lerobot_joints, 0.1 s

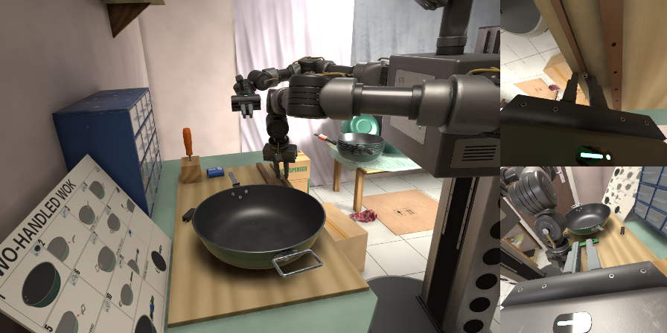R joints 96 52 -102 80 -22 65 -114, 587 -236 247, -9 96 -28, 100 9 0, 12. L joints 93 -16 -104 70 -62 14 71, 470 -174 36, -9 -27 -96, 95 -31 0, 20. Torso joints 598. Base. Camera 535 857 475, 4 -93 -36, -100 -3 -5
{"right_j1.pos": 96.3, "right_j2.pos": 52.4, "right_j3.pos": -102.2, "right_j4.pos": 80.4, "right_j5.pos": -21.8, "right_j6.pos": 65.3, "right_j7.pos": -114.1, "right_grip.pos": 11, "left_j1.pos": 93.3, "left_j2.pos": -16.3, "left_j3.pos": -103.8, "left_j4.pos": 69.6, "left_j5.pos": -61.7, "left_j6.pos": 13.8, "left_j7.pos": 71.4, "left_grip.pos": 19, "t1.pos": 598.2, "forward.pos": 0.0, "left.pos": 0.0, "turn_left.pos": 0.0}

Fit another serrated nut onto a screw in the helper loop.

{"right_j1.pos": 96.3, "right_j2.pos": 52.4, "right_j3.pos": -102.2, "right_j4.pos": 80.4, "right_j5.pos": -21.8, "right_j6.pos": 65.2, "right_j7.pos": -114.1, "right_grip.pos": 11, "left_j1.pos": 93.2, "left_j2.pos": -16.0, "left_j3.pos": -103.6, "left_j4.pos": 69.8, "left_j5.pos": -61.5, "left_j6.pos": 13.8, "left_j7.pos": 71.2, "left_grip.pos": 0, "t1.pos": 598.2, "forward.pos": 0.0, "left.pos": 0.0, "turn_left.pos": 0.0}
